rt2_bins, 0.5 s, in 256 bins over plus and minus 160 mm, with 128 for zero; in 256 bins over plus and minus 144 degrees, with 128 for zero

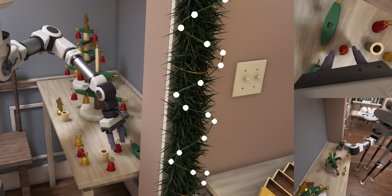R 603 -238 35, 5 -26 -96, -98 -20 0, 56. Base. Camera -274 -1118 800, 70 59 -41, 66 -75 4

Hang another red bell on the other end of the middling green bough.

0 128 128 115 128 128 128 125 128 128 128
